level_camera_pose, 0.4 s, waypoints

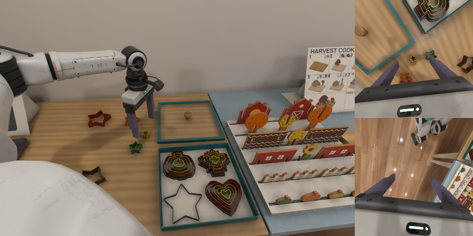R 431 203 -147, 0 100 0, -27 0 96, 128. L -128 456 503, 0 100 -1, -36 -1 -93, 107. Base. Head 40 40. Camera 527, 0 64 77, 100 0 0
R608551213500600500473500596128 L468614376500600499464499407107 B500500500 E500500

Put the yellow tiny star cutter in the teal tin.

L468616376500600500464500407067
